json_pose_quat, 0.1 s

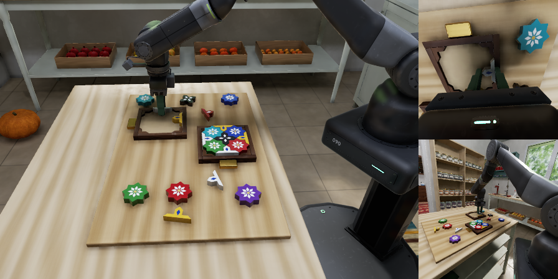R 523 -476 44, 0 0 -100, -46 -89 0, 30. Base. Camera 839 334 566, -42 -68 -60, -86 51 1
{"arm": {"position": [0.523, -0.476, 0.044], "rotation": [0.000, -0.971, 0.237, 0.001], "gripper": 0.030}, "base": [0.000, 0.000, 0.000]}

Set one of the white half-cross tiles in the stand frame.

{"arm": {"rotation": [0.001, -0.971, 0.237, 0.001], "gripper": 0.045}}
